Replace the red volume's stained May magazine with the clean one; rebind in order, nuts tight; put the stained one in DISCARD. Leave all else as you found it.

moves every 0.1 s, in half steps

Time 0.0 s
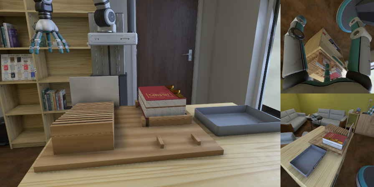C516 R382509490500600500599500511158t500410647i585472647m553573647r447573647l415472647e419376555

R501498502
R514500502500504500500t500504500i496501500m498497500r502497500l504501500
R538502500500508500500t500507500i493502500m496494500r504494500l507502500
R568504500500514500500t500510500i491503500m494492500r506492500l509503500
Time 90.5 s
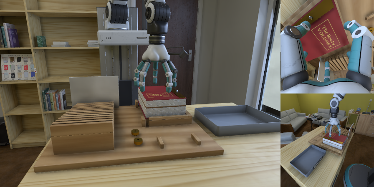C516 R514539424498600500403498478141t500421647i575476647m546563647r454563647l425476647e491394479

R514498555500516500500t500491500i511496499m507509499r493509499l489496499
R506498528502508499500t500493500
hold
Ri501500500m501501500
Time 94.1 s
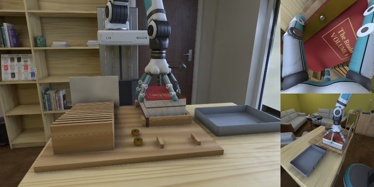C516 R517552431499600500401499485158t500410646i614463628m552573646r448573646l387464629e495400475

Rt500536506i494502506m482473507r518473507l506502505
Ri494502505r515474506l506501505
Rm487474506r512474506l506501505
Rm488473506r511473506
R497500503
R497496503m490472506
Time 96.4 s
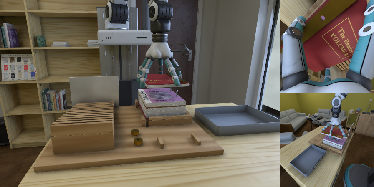C516 R518537425499600500401499485156t500412647i613464629m548571648r452571647l388464629e492392482

R510494405
R512496396m489458504r511457504
R514496395
R514494397m490457504r509457504
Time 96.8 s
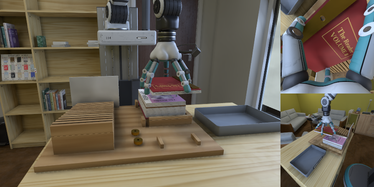C516 R521537402499600501401499485157t500412647i613464629m548571648r452571647l388464629e492402472

R513494398
R513494398
R513498399
R513500404t500555502m492458504r508458504l506502505
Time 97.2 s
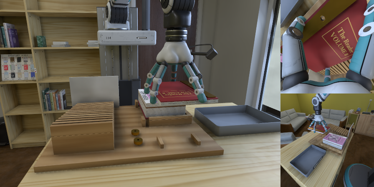C516 R524537382499600501401499486157t500412647i613464629m548570648r451570647l388464629e494418462

R509518423
R506540447r507458504
R503558472
R499566489m493458504r506458504
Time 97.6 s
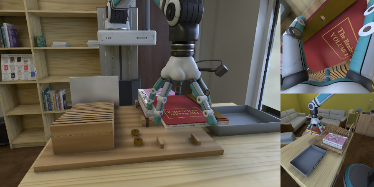C516 R526548369499600501401499486157t500412647i613464629m549570648r451570647l388464630e495438455

R497568499
R499568503m494458504r505458504
R499562503
R499552503m495458503
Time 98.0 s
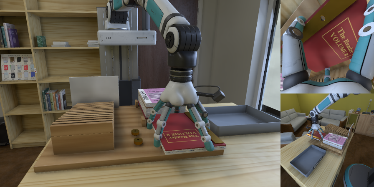C516 R526563369499600501401499486157t500412647i613464629m549571648r450571647l388464629e495450454

R498528501
R496506502m496457503r504458503
hold
R497494503499500498500
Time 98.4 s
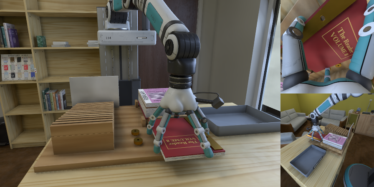C516 R526566369500600500401500486157t500412647i613464629m549570647r450570647l388464630e495454454

hold
Rt500556502m497458503r503458503
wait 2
R499496503
R499500503m498458503r501458503
R496504502500500500500
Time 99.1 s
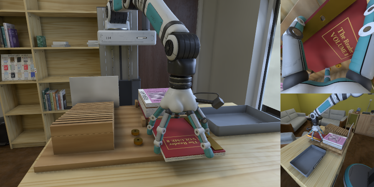C516 R526567369500600500401500486158t500412647i613464629m549570647r450570647l388464630e495454454

R496504502
R497504503
R499504503m499458503r501458503
R499502503
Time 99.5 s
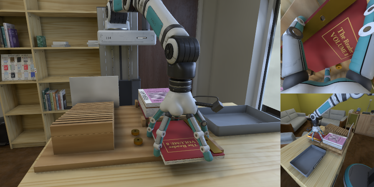C516 R526569369499600500401499486158t500412647i613464629m549570647r450570647l388464629e495457454

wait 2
Rt500557502m500458503r500459503
R497500503500500500500t500548504m501463503r499464503
Rt500543505m503467503r497467503
Rt500518504i496501503m503486503r497486503l503501503
Rt500491494i499500501m514510492r486510492l501500501
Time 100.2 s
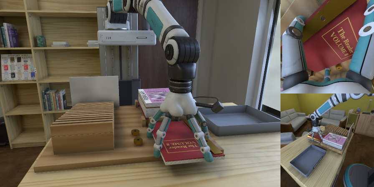C516 R526569369499600500401499486158t500411646i613463629m551571647r449571647l387464629e495457454

Rt500476485i499500500m517521485r483521485l500500499
Rt500478487i499500500r486520486
Rt500482488m509517487r491517487
Rt500492493
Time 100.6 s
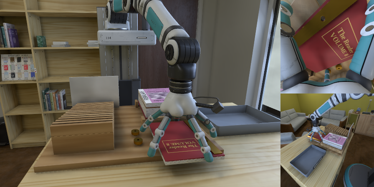C516 R526569369499600500401499486158t500387631i612464629m568592632r432593632l388464629e495457454

Rt500494495l500499500
R496498502t500497497r499502498
hold
R497484503
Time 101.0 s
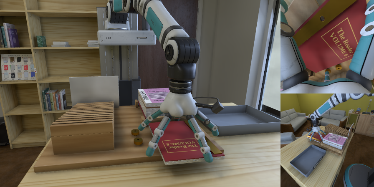C516 R526569369499600500401499486158t500383627i612464629m569595629r430595629l386463628e495458454

R497458503i501500499
R499430503
R499410503
R497402508
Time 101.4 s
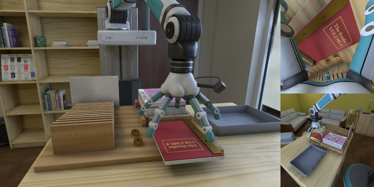C516 R526554369499600500401499486158t500383627i611464629m569595629r430596629l387463628e495445454

R496404520
R491424544
R488458569
R485482588
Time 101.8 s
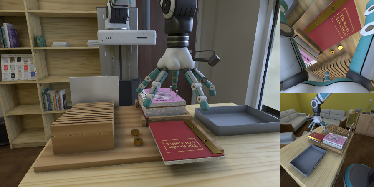C516 R524541378499600500401499486158t500383627i611464629m569595629r430596629l387463628e494424460

R484492604501500502500
R482496616
R481498623
R479500624
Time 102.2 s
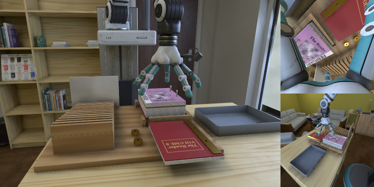C516 R521540405499600499401499485158t500383627i611464629m569595629r430596629l387463628e493406470

R479500624
R481498618
R485498597
R488500569501500502500
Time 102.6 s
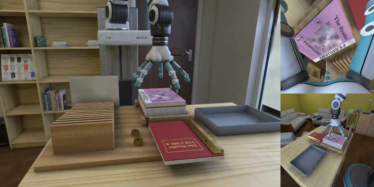C516 R517540426499600499401499486158t500383627i611464629m569595629r430596629l387463628e492394480

R493500538
R495498513
hold
hold
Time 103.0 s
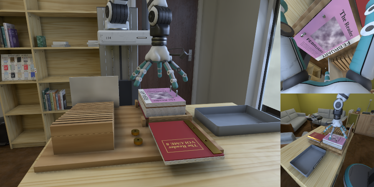C516 R517540431498600499401498485158t500383627i611464629m569595629r430596629l387463628e492392482

hold
R499498503
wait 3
R496520502
R496544502
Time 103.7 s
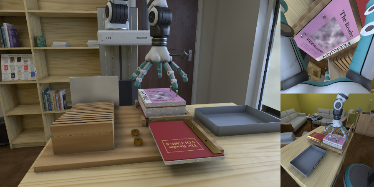C516 R517542431498600500401498485158t500383627i611464629m569595629r430596629l387463628e493393481

R498554501
R497552503
R497542503
R499530503
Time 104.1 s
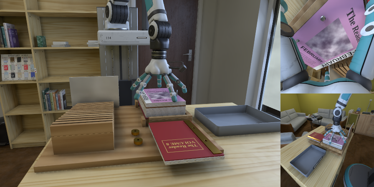C516 R516553431498600500401498485158t500383627i611464629m569595629r430596629l387463628e496401475

R499516503
R497504503
hold
Ri500499500l502501502
Rl501501501
Rt500504503m498497503r502497503
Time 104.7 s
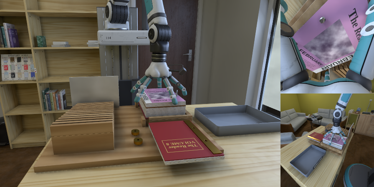C516 R517555431498600499401498485158t500383627i613464628m569595629r430596629l386463627e496402474

Rt500512510m493490509r508490509l502500502
Rt500520516i500499500m487483515r513482515l500499500
Rt500520514i499500502m487482514r513482514l499499499
Rt500514510m489486510r510486510l499500500
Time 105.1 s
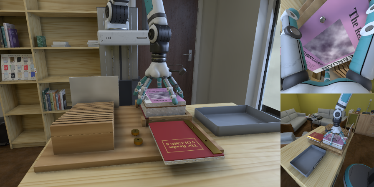C516 R517555431498600500401498486158t500398639i615463627m561584639r439584639l385463627e496402474

Ri499501501l501501501
Rt500503502i497501503m497495503l503501503
Rm497495502r503496502
Rt500508503m496493503r504494503
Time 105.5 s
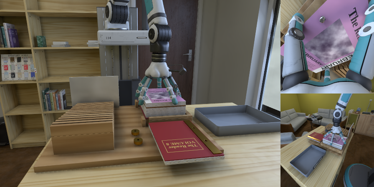C516 R517555431498600499401498485158t500406645i614463627m554575645r446575645l385463627e496402474

Rt500517505i494502505m491487505r509488505l504501504
Rt500525507m487482507r513482507l506502505
Rt500527506i494502505m486479507r514479507
Ri494502505l506502505
R496502502m489479506r511479506
Rl507502506
R496500502
R496496502
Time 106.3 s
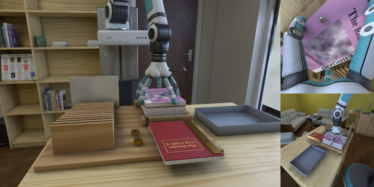C516 R517555431498600499401498485158t500412647i613464629m550573647r449573647l387464628e496402474

R496490502
R496484502m491480506r509480506
R496482502
R498482501i494501505m493480505r507480505
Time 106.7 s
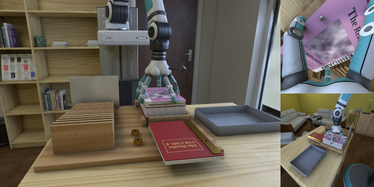C516 R516553431498600500401498485158t500412647i612464629m549572647r450572647l388464629e496401475

R498486501
R498490501
hold
Rt500524506i494502505m494480505r506480505
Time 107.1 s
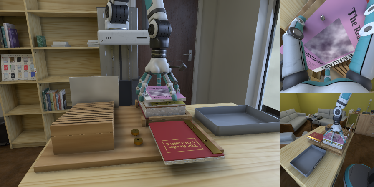C516 R516552431498600500401498485158t500411646i612464629m549572647r451572647l388464629e495399476

R498494501t500530506m491476506r508475506
R499484503t500547504m482463505r517462505
R499474503t500553503m479458505r520458505
R498470501t500553502r520458504
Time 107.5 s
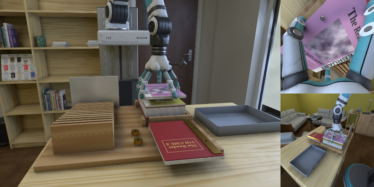C516 R516549431498600499401498485157t500413647i612464629m548571647r451571647l388464629e495398477

R496470502m481458504r519457504
R496470502m483457504r518457504
R498468501
R499462494m484457504r516457504
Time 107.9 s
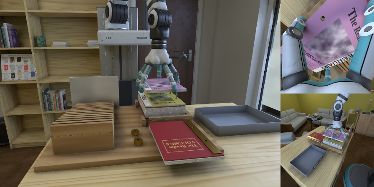C516 R516543431498600499401498485156t500413647i612464629m547571647r452571647l388464629e493394480

R502458481
R505470447
R510488416502500499500t500553502m486457504r515457504
R513498398
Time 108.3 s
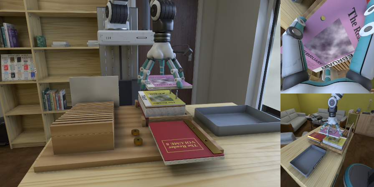C516 R519537417498600501401498485156t500413647i612464629m547571647r452571647l388464629e492395478

R515498392499500498500m487457504r514457504
R514496395
R514496395499500498500m488457504r513457504
R514496395
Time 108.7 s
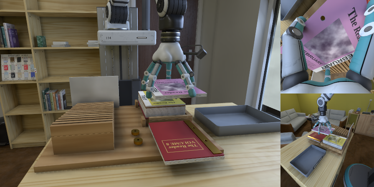C516 R522538393499600501401499485156t500413647i612464629m548571647r452571647l388464629e493408468

R514496395r512457504
R512502402497500497500
R510510412m489457504r511457504
R509528437
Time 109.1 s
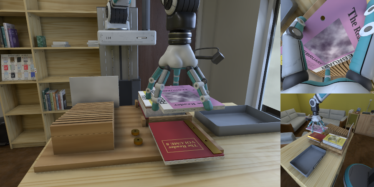C516 R525540372500600501401500485156t500413647i612464629m548571647r452571647l388464629e494427458

R505550463m490457504r510457504
R501566484
R498570496m491457504r509457504
R498564501499500498500
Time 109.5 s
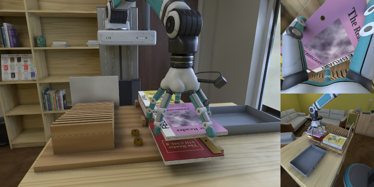C516 R526555369500600501401500485157t500412646i612464629m548571647r451571647l388464629e495443454

R499554503
R497534503t500554502m492457504r508457504
hold
Rm493457504r507457504
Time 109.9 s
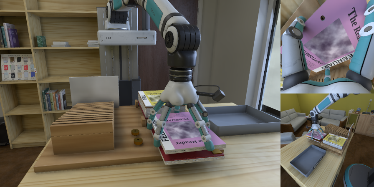C516 R526562369500600501401500485157t500412646i612464629m548571647r451571647l388464629e495450454

hold
hold
Rm494457503r506457503
R498500501498500501500
R498504501499500503500
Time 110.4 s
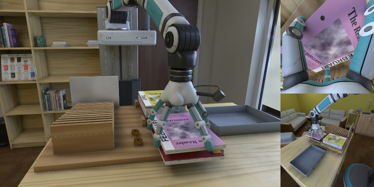C516 R526562369499600500401499485157t500412646i612464629m548571647r451571647l388464629e495450454

R499506503m495458503
R499506503
R499504503t500555502m496458503r505457503
R497504503
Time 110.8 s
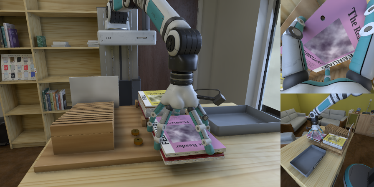C516 R526564369499600500401499485157t500412647i612464629m549571647r451571647l388464629e495453454

R497506503
R497506503m497457504r504457504
R497504503
hold
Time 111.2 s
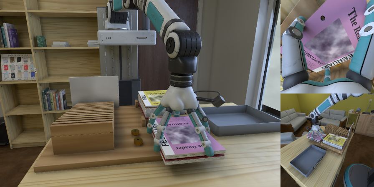C516 R526565369499600500401499486158t500412647i612464629m549571647r451571647l388464629e495454454

Rr503457503
hold
R497500503t500550504m494463504r505462504
Rt500540505m498468504r502468504
Rt500518503i496501503m502483503r498483503l504501503
Rt500494496i499500501m513508494r487508494l501500501
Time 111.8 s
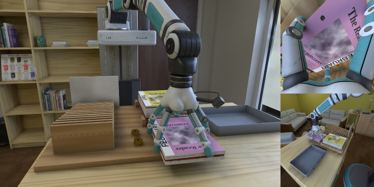C516 R526566369499600500401499485158t500411646i612464629m549571647r450571647l388464629e495454454

R498498501t500480488i500499500m516518488r484518488l500499500
Rt500475484m518522483r483523483
Rt500478485m511518485r489518485
Rr494510491l501500500
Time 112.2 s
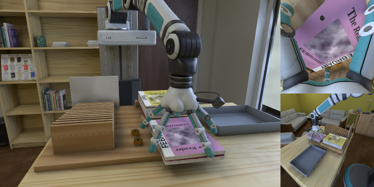C516 R526566369499600500401499485158t500390633i613463629m566589635r435589635l387463628e495455454

hold
hold
R497480503
R497454503i500501500
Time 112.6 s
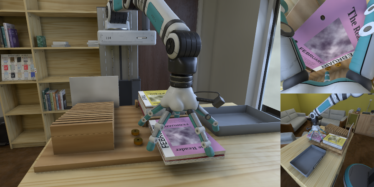C516 R526566369499600500401499485158t500383627i613463629m568594630r430596629l388464629e495453454

R499430503l499500499
R498414505
R494418525
R490432551
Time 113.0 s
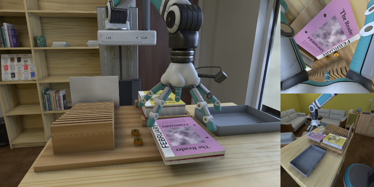C516 R526548371499600500401499485158t500383627i613464629m568594630r430596629l389464630e495437456

R487456578
R485480597
R483496607501500502500
R481498612
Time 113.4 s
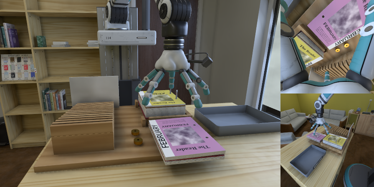C516 R523543387499600499401499485158t500383627i613464629m568594630r430596629l389464630e494415464

R482498616
R481498618
R481500617
R482500614
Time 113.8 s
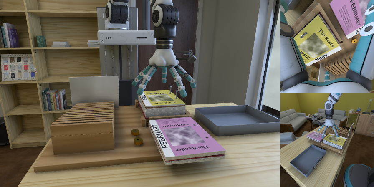C516 R519543415498600499401498485158t500383627i613464629m568594630r430596629l389464630e493400474

R484512600
R488538569
R493554538
R496552515
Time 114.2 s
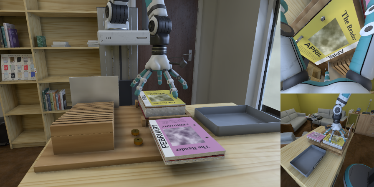C516 R517548430498600499401498485158t500383627i613464629m568594630r430596629l389464630e495399476

R497540503
R496532502
R496522502
R498510501
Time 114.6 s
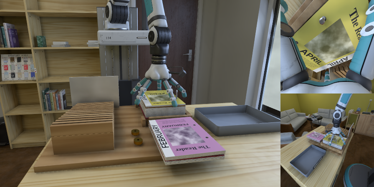C516 R517558431498600500401498485158t500383627i614464627m568594630r430596629l388464629e497404473

R498502501i498500501l499499499
Ri497500502
hold
Rt500501501i499499500m501501500r501499501
Rt500506506i500499500m497496504r504494506l501500501
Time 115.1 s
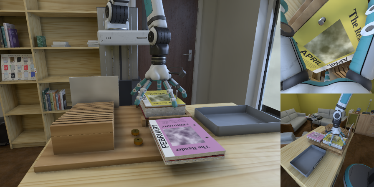C516 R517558431499600500401499485158t500384628i613464628m569595629r431595629l386464628e497404473

Rt500516513i499500501m491487511r510486512
Rt500516513m486481515r514481515
Rt500519512i499500501m487483512r512483512
Rt500514508m491489508r509489508
